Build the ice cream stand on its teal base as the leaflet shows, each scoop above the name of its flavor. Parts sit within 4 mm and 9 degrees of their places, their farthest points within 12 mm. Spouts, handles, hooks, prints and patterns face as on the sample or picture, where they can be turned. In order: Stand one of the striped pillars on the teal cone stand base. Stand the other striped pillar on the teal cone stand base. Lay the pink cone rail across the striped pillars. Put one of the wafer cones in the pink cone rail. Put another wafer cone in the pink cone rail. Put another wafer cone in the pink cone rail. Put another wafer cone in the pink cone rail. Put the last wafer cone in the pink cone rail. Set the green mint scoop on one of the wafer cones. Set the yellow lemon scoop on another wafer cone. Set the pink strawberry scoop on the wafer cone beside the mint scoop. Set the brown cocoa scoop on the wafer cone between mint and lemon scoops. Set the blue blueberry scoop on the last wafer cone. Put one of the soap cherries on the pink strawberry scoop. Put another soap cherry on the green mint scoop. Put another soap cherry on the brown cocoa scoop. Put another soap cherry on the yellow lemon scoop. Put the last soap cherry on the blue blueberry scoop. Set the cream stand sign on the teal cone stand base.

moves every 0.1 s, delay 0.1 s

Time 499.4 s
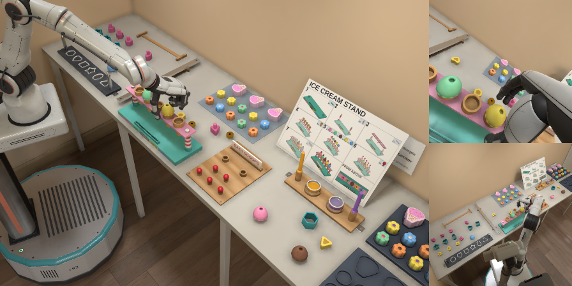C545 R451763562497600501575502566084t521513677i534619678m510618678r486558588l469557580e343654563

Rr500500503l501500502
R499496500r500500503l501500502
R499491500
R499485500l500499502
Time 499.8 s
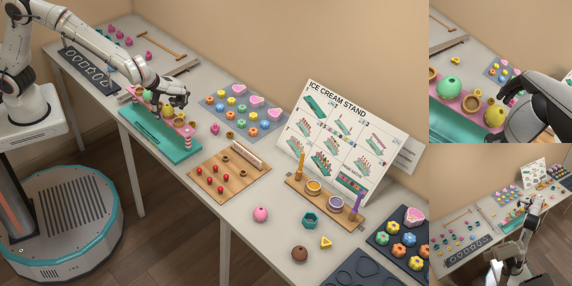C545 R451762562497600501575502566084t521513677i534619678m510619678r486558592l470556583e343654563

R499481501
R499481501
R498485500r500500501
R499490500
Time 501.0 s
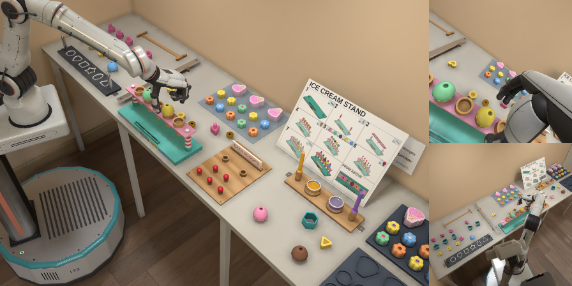C545 R453753558497600501575502566084t521513677i534619678m510619678r486557594l469555585e341652562

B504458500
B504453499
B504447499
B505442500
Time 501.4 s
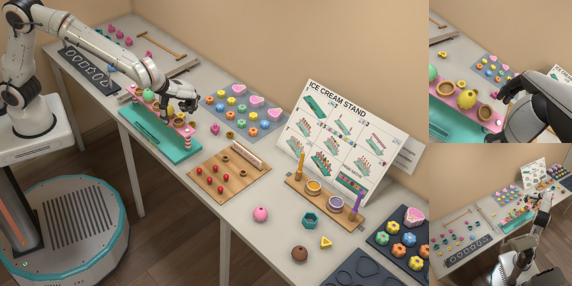C545 R463753541497600501575502566084t521513677i534619678m510619678r486557594l469555585e350652546

B506437500
B506435499
B506432499
B506432500
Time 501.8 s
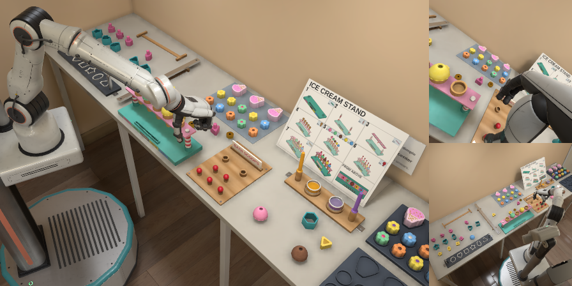C545 R478753516497600501575502566084t521513677i534619678m510619678r486557594l469555585e364652523

B506432500
B506433500
B506436499
B506439499
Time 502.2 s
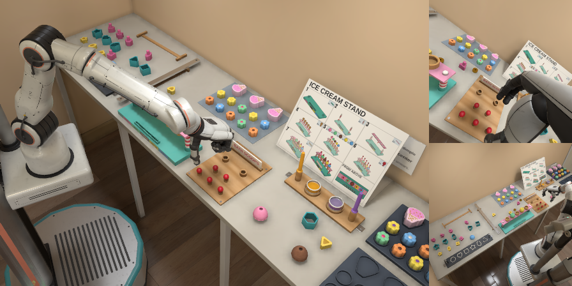C545 R493753490497600501575502566084t521513677i534619678m510619678r486557594l469555585e380652497

B505443500
B504449500
B504455500
B504463500
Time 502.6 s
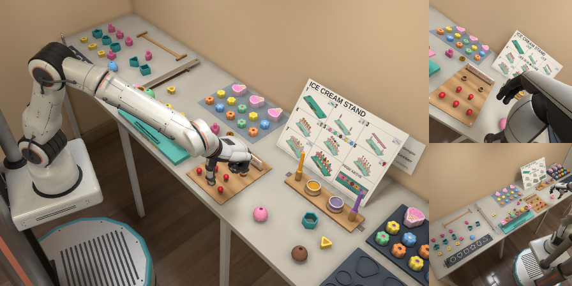C545 R507753467497600501575502566084t521513677i534619678m509619678r486557594l469555585e395653470

B503469500
B502477499
B501486500
hold
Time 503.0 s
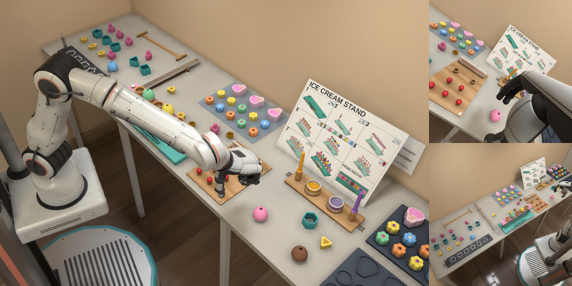C545 R512753458497600501575502566084t521513677i534619678m509619678r486557594l469555585e400652462

hold
hold
hold
hold
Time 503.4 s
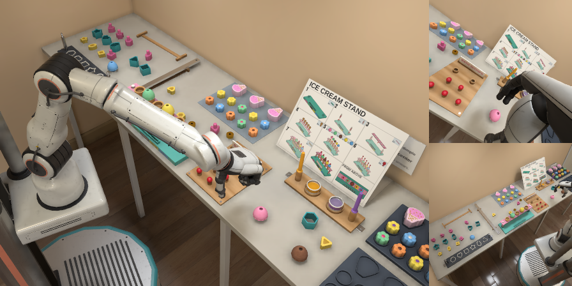C545 R512753458497600501575502566084t521513677i534619678m509619678r486557594l469555585e401652461

R505493501
R513488502500500499500
R528498502
R540514503500500498500
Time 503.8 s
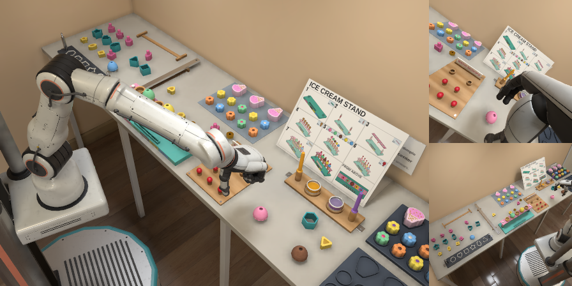C545 R517750459498600501575501566084t521513677i534619678m509619678r486557594l469555585e402653461

R541530503
R533540502499500498500
R522546502
R512547501
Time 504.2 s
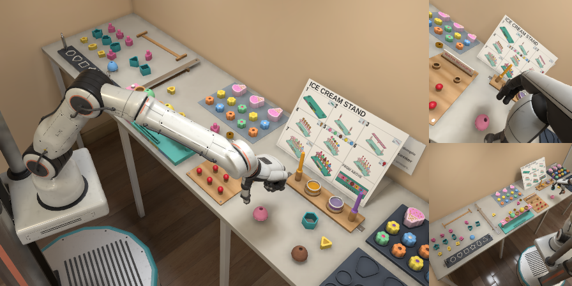C545 R533764460498600500575501566084t521514677i534619678m509619678r486557594l469555585e418663459

R505538500500500497500
R500525500
R499511500
hold
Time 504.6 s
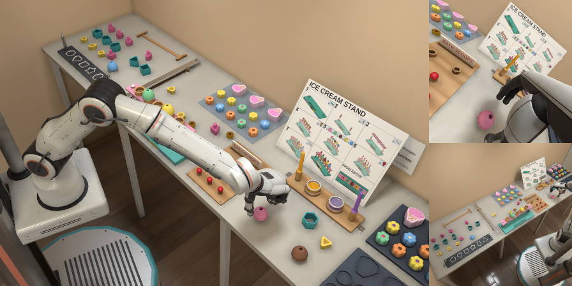C545 R536779460500600500575500566084t521514677i534619678m509619678r486557594l469555585e425669457

hold
hold
R499506501t500505500i500495500m499495500
R500513502
R500519502t500505500i500495500m500495500
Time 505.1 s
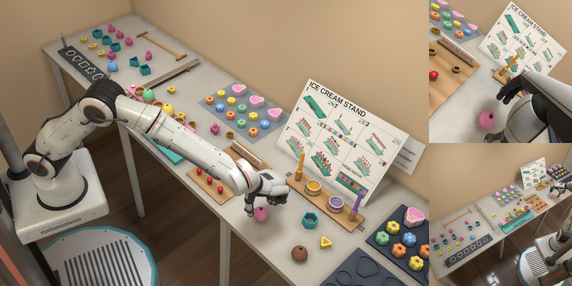C545 R536780460500600500575500566082t521515677i534618678m509618678r486557594l469555585e425669457

R500521502t500504500i500495500m500495500
R499520502500500500500t500504500i500495500m500495500
R499518501t500504500i500495500m500495500
R499513500t500504500i500495500m500495500
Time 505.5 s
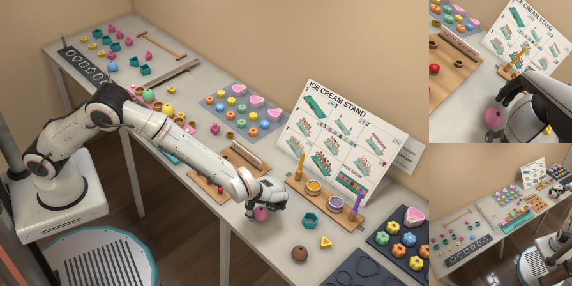C545 R536790461500600500575500566068t522521677i534610678m509610678r486557594l469555585e429673457

R499509500t500504500i500495500m500495500
R499503500t500504500i500494500m500495500
R499500500t500504500i500494500m500495500
Rt500504500i500494500m500495500
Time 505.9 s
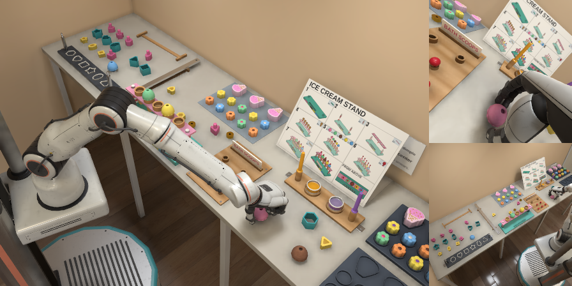C545 R536794461500600500575500566057t522525677i534604678m509604678r486557594l469555585e430674456

Rt499505500i500494500m500495500
Rt499505500i500494500m500495500
Rt500505500i500499500m500495500
Rt501500500m500495500
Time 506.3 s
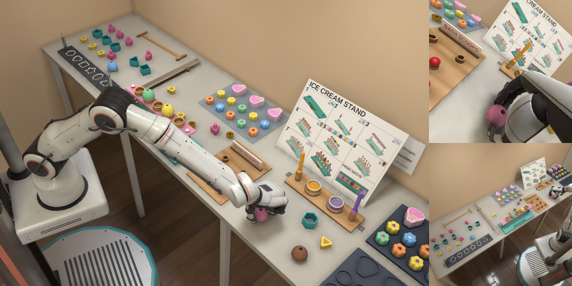C545 R536794461500600500575500566046t521530677i534597678m509597678r486557594l469555585e430674456

Rt501503499i499497499m500500499
Rt500508499i499493499m500498499r500500498l501500498
Rt500514498i499492499m500497499r500500496l501501496
Rt500515497i499492498m500495498r500500496
